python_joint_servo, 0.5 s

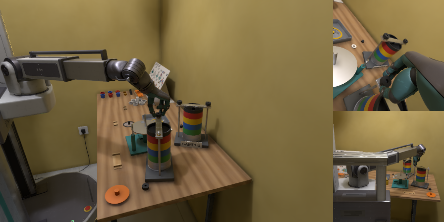R joints 55 94 203 32 -77 -64, 545 -535 1019, -1 -1 -100, 99 11 -1, 23, tips 15 28 122, 24 65 123, 6 66 123, -8 31 78, -18 32 70. Torso joints 672. Base. Camera 204 -1240 1376, 44 80 -40, 88 -48 0
arm.servo_j([0.963, 1.642, 0.203, 0.563, -1.338, -1.122])
arm.gripper.move(0.023)
arm.move_thumb(0.015, 0.028, 0.122)
arm.move_index(0.024, 0.065, 0.123)
arm.move_middle(0.006, 0.066, 0.123)
arm.move_ring(-0.008, 0.031, 0.078)
arm.move_little(-0.018, 0.032, 0.070)
torso.move(0.672)
base.move(0.000, 0.000, 0.000)

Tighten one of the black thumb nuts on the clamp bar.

arm.servo_j([0.852, 1.649, 0.142, 0.045, -1.014, -0.078])
arm.gripper.move(0.005)
arm.move_thumb(0.016, 0.046, 0.116)
arm.move_index(0.022, 0.052, 0.120)
arm.move_middle(0.006, 0.058, 0.120)
arm.move_ring(-0.008, 0.030, 0.072)
arm.move_little(-0.016, 0.031, 0.064)
